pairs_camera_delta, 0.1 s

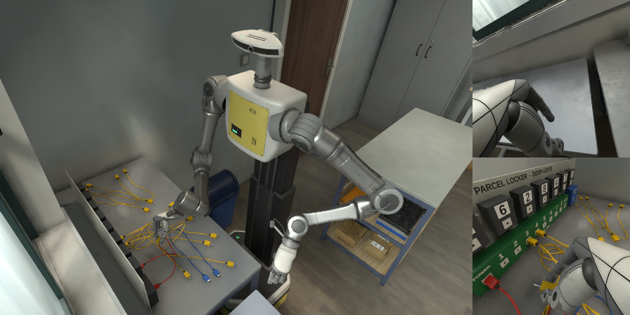R -335 352 1259, -19 97 12, -82 -22 53, 4, tips 16 36 134, 17 63 136, 7 48 67, -11 47 60. L 135 452 1114, -21 74 64, 30 -57 76, 18, tips 15 -27 135, 16 -75 136, 7 -47 80, -11 -43 72. Base. Camera 1146, 4 -79 -61

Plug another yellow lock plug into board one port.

R: position x=-27 y=+9 z=-20 rotation rx=-0.6 ry=+7.9 rz=+5.2 grip=-4 thumb thumb_x=+4 thumb_y=+33 thumb_z=-15 index index_x=+7 index_y=-33 index_z=-17 ring ring_x=+0 ring_y=+0 ring_z=+0 | L: position x=+0 y=+0 z=+0 grip=-1 thumb thumb_x=+0 thumb_y=+0 thumb_z=+0 index index_x=+0 index_y=+0 index_z=+0 middle middle_x=+0 middle_y=+0 middle_z=+0 ring ring_x=+0 ring_y=+0 ring_z=+0 | base forward=+0 left=+0 turn_left=+0.0
